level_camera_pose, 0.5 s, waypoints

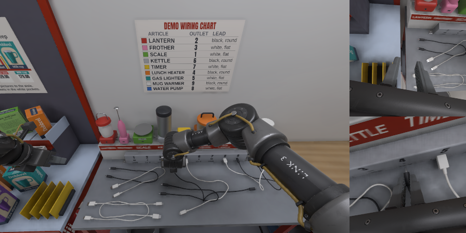R -7 653 475, -1 87 50, 100 0 2, 10. L -429 447 345, 10 86 51, 98 0 -19, 30. Base. Head -3 36. Camera 694, 0 59 81, 100 0 0
R498663369499587550600500502010 L393612336510586551598500481030 B500500500 E500500

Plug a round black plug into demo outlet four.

R498663374499587550600500502000
